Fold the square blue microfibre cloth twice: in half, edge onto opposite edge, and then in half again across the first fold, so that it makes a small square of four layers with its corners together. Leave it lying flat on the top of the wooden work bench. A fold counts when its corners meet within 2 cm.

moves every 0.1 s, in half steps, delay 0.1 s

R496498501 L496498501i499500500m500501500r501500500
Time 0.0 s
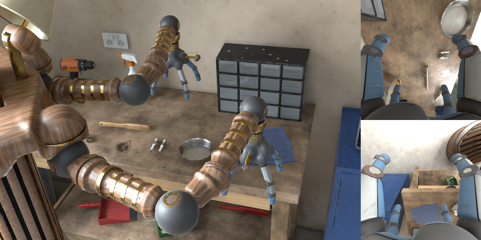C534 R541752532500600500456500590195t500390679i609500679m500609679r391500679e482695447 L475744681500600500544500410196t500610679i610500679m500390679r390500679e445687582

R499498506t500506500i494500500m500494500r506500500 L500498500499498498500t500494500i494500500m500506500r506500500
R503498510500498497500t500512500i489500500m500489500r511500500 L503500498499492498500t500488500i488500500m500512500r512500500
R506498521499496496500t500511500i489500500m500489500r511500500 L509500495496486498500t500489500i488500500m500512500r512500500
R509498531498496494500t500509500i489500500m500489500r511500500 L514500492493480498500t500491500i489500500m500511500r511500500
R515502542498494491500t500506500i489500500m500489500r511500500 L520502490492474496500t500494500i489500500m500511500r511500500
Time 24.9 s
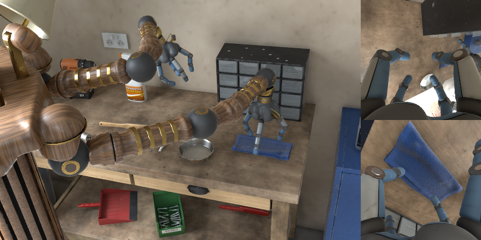C534 R567792643500600500407500536097t500436679i646500657m500552679r354500657e499713563 L481746704545589494583460539084t500552679i552500679m500448679r448500679e450677604

Rt500512500m500487500
Rt500512500m500487500
R497498500t500512500m500494500
R496498501500502500500t500512500m500495500
Rt500512500
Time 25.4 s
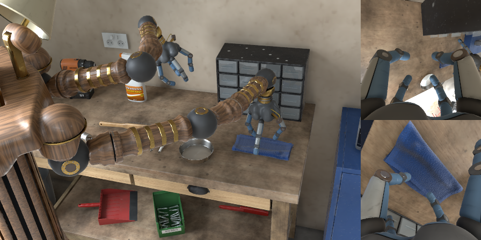C534 R567792643500600500407500536063t500453679i646500657m500536679r354500657e499713563 L481746704545589494583460539084t500552679i552500679m500448679r448500679e450677604

R496498498t500502499i499500501m500493498
Rt500509496i495500505m500483493r503500503
R497500500t500504500i500500501m500500499r501500500
Rt500508498i498500502m500493497r501500501
Rt500511496i497500503m500488494r505500504
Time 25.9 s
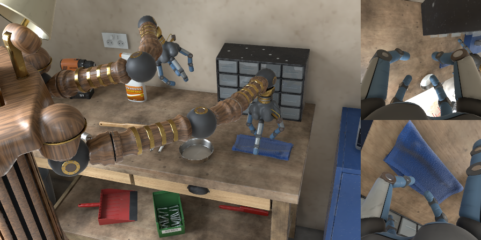C534 R567792644500600500407500537039t500466677i644500660m500525675r356500659e499713564 L481745704545589494583460539084t500552679i552500679m500448679r448500679e450677604

R494498499t500498501i501500498m500505502r498500499
Rt500496503m500510504
Rt500493504i504500496m500514506
R497498500
R497500500
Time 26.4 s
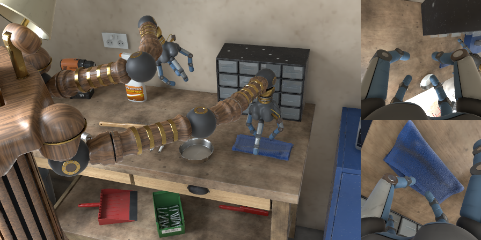C534 R567793644500600500407500537045t500467679i645500658m500531678r355500658e499713564 L481746704545589494583460539084t500552679i552500679m500448679r448500679e450677604

hold
R494498499
hold
R496498498
R496500498
R494500499500502500500
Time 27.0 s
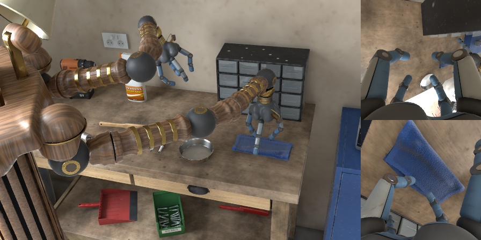C534 R567793644500600500407500537048t500466679i646500657m500533679r354500658e498714565 L481746704545589494583460539084t500552679i552500679m500448679r448500679e450677604

hold
R496498498
hold
R497498500
hold
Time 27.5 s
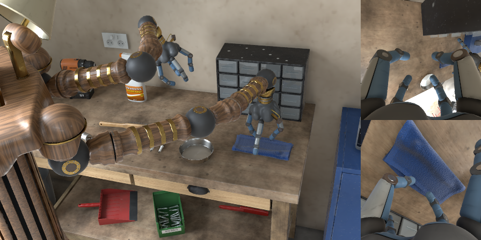C534 R568793645499600500407500538048t500466679i646500657m500533679r354500658e498714566 L481746704545589494583460539084t500552679i552500679m500448679r448500679e450677604

R494500499
hold
hold
R496498498
hold
hold
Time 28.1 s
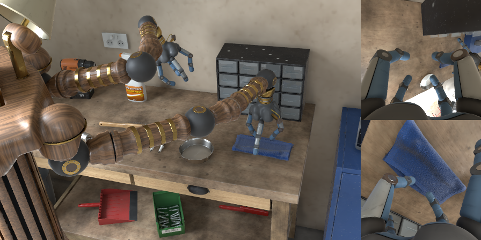C534 R568794645500600500407500538048t500466679i646500657m500533679r354500658e498714567 L481746704545589494583460539084t500552679i552500679m500448679r448500679e450677604

hold
hold
hold
R495498497
R494498495
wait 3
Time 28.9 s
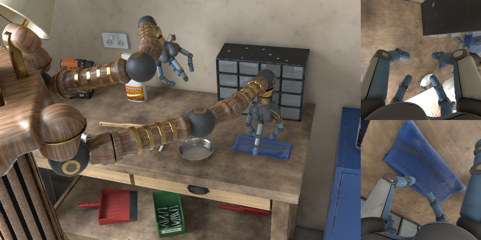C534 R567794645500600500407500538048t500466679i646500657m500533679r354500658e498714566 L481746704545589494583460539084t500552679i552500679m500448679r448500679e450677604

R494506499
R494516499499502498500
R495520497
R495520497
R493518498502502499500
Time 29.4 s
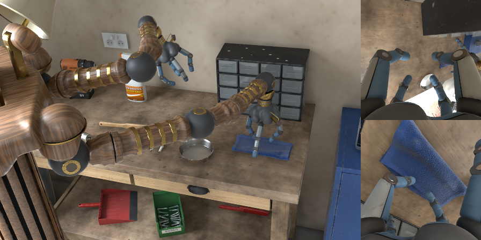C534 R567798644500600499408500539048t500466679i646500657m500533679r354500658e498716567 L481746704545589494583460539084t500552679i552500679m500448679r448500679e450677604

R494514499
R496506498
hold
hold
Rt500503500m500498500
Rt500505498i499500501m500494497r501500500
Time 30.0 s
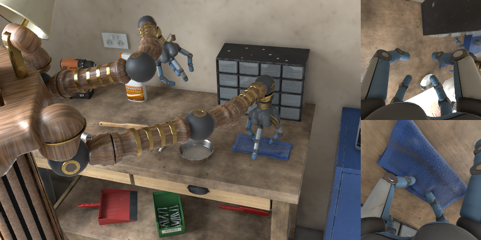C534 R567800645500600500408501539047t500466679i646500657m500533679r354500658e497718567 L481745704545589494583460539084t500552679i552500679m500448679r448500679e450677604

Rt500514494i495500504m499480491r505500504
Rt500521489i492500506m499469483r508500506
Rt500519489i492500506m500472484r508500506
Rt500513493i492500506m500482489r508500506
Ri492500506m500488494r508500506
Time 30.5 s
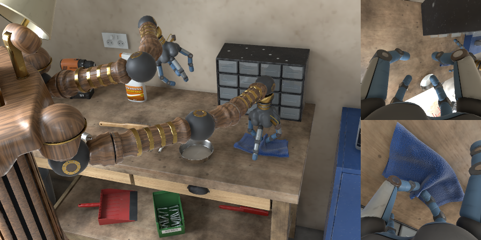C534 R567801645500600500408500539006t500484670i639500662m500510668r361500663e497718567 L481746704545589494583460539084t500552679i552500679m500448679r448500679e450677604

Ri492500505r508500505
Rt500511495i492500505m500486493r508500505
Rt500516493i492500505m500484491r508500505
Rt500518492i493500504m500482491r508500505
Rt500518491i493500504m500481489r508500504
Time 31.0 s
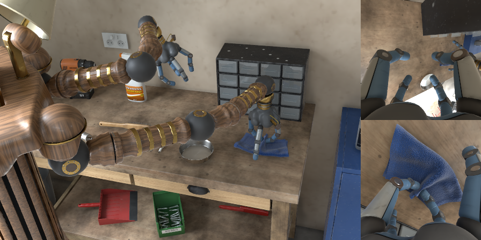C534 R567801645500600500408500539004t500485674i627500671m500508670r374500672e497718566 L481745704545589494583460539084t500552679i552500679m500448679r448500679e450677604

Rt500519490i493500504m500479488r509500504
Rt500520489m500477486r507500503
Rt500520488i495500503
Rt500520487i495500502m501475483
Rt500521486
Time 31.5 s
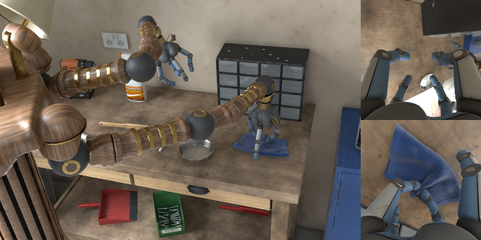C534 R567800645500600500408501539003t500486677i619500675m499509674r384500676e498718566 L481745704545589494583460539084t500552679i552500679m500448679r448500679e450677604

Ri498500501
hold
R495492497
R495482497
R496472498
R496464498e495480514
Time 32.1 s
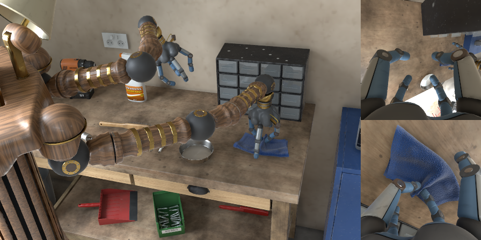C534 R567799644500600500408501539003t500486677i616500677m499509674r384500676e498717566 L481746704545589494583460539084t500552679i552500679m500448679r448500679e450677604

R496466498
R496474498
R494486499
hold
hold
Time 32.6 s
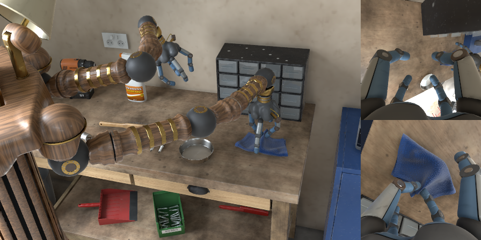C534 R567792644501600500408501539003t500486677i616500677m499509674r384500677e499713564 L481745704545589494583460539084t500552679i552500679m500448679r448500679e450677604

hold
R496482498498500494500
R498466497496500488500
R503452495492500481500
R507444492490500477500
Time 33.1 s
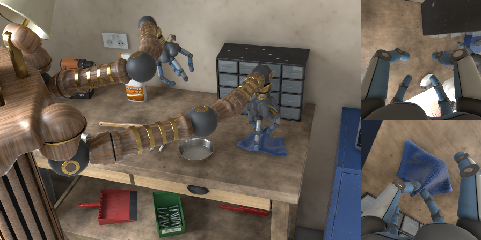C534 R568787644507600497408507539003t500486677i616500677m499509674r384500677e500710562 L481746704545589494583460539084t500552679i552500679m500448679r448500679e450677604

R508440494489500476500e500460503 Le502506506
R511444494489500473500e498458504
R512454493489500473500
R514462492488500474500
R517470492489500476500
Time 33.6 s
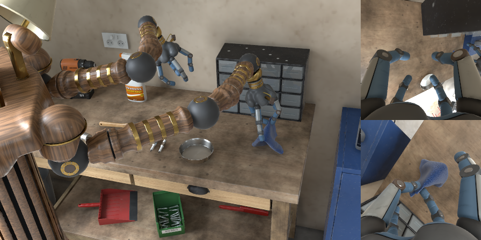C534 R572773642531594487413534537003t500486677i616500677m500508674r384500677e502699558 L481745704545589494583460539084t500552679i552500679m500448679r448500679e449678604

R518476491489498476500
R521480488489500476500
R524480489490500475500
R526480487490500475500
R525482486489500476500
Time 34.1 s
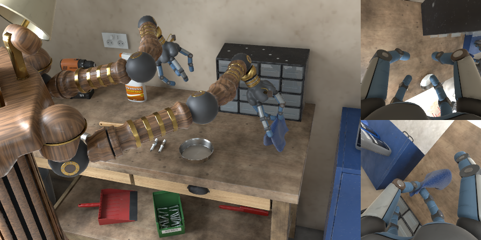C534 R580767639552583478424556532002t500485678i616500677m500507673r384500677e501694559 L481746704545589494583460539084t500552679i552500679m500448679r448500679e449678604

R523486487489500476500
R518492491490500477500
R491510502495500487500
R464528513
R454536518e493518521
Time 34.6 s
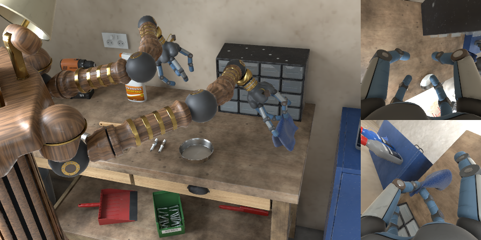C534 R583766637565571472435571528002t500485678i616500677m500507673r384500677e500694561 L481746704545589494583460539084t500552679i552500679m500448679r448500679e449678604

R454538518e492516522
R455538517
R455538517500500500500
R457536516
R457536516
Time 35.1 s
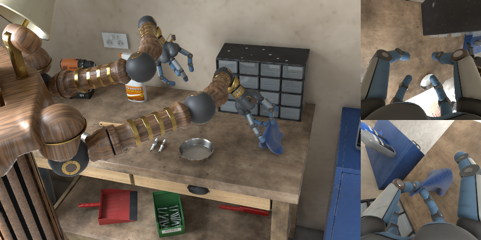C534 R571777643566570473435571528002t500485678i616500677m500507673r384500677e499698564 L481746704545589494583460539084t500552679i552500679m500448679r448500679e450677604

R458536515
R460534514
R461534515
R461536515
R464532513e488522524
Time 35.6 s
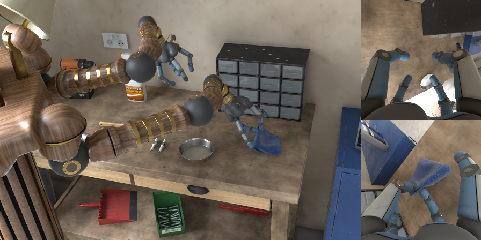C534 R560788647565571473435571528002t500485678i616500677m500507673r384500677e497704568 L481746704545589494583460539084t500552679i552500679m500448679r448500679e450677604

R466526511e489518521
R466524511e489518521
R467524510
R472520509
R478516507
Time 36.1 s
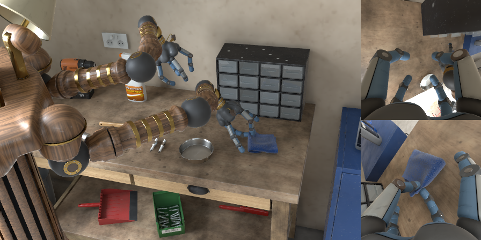C534 R552796651565570472435571527002t500485678i616500677m500507673r384500677e495708573 L481745704545589494583460539084t500552679i552500679m500448679r448500679e449678604

R488508504
hold
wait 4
R500498500
hold
hold
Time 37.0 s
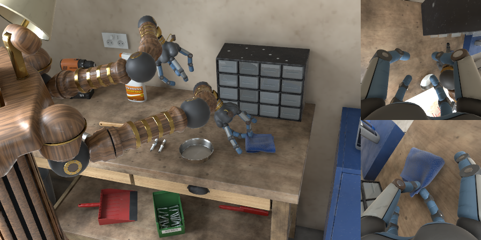C534 R550798652565571472435571527002t500485678i616500677m500507673r384500677e494710574 L481746704545589494583460539084t500552679i552500679m500448679r448500679e449678604

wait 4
R497496500t500520486i501500499m500479485r499500500
R497494500t500509492i512500494m500493494r489500495
R494492499t500493499i517500491m500514503r481500490
R494492499t500485501i523500486m500524506r478500486
R497492500t500484502m500526508r482500487
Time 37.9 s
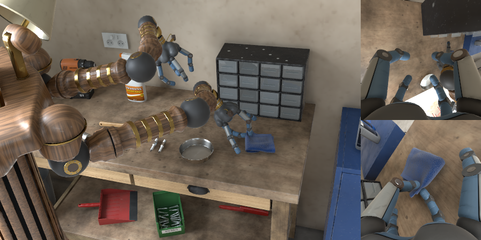C534 R550797652565571473435571527010t500481677i628500671m500511673r371500670e494709574 L481746704545589494583460539084t500552679i552500679m500448679r448500679e449678604

R496490501t500494502i514500489m500513505r486500489
R488480504502500503500t500496501i509500493m500507502
R481468508503500508500t500498500m500504500
R478452504504500512500t500491500m500509500
R473440498507500515500t500487500m500513500
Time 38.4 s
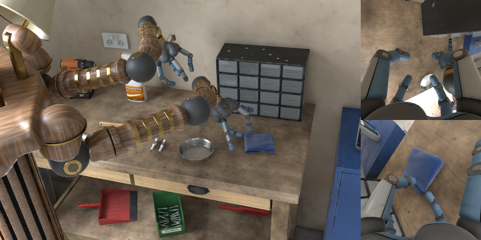C534 R547791654563573474432568528045t500468679i647500657m500532679r354500658e495707573 L481746704545589494583460539084t500552679i552500679m500448679r448500679e449678604

R469428483509500518500t500483500m500516500e519456462
R468420472509500521500t500482500m500518500e522452450
R468418456507502522500t500482500m500519500e522452434
R471422444507502522500t500483500m500519500
R476430440506502518500t500483500m500519500
